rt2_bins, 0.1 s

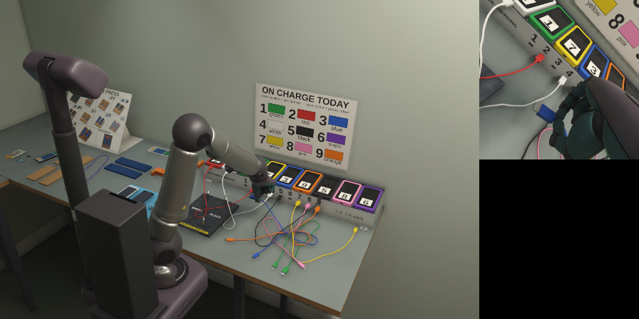R 517 -80 912, -1 -1 -100, 98 19 -1, 0, tips 18 39 107, 19 53 109, 6 45 63, -10 43 56, -22 42 50. Base. Camera -618 -636 1802, 76 43 -49, 49 -87 0

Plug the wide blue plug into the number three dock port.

0 131 130 128 127 128 113 255 128 128 128 128 128 128 128 128 128 128 128 128 128 128 128 128 128 128
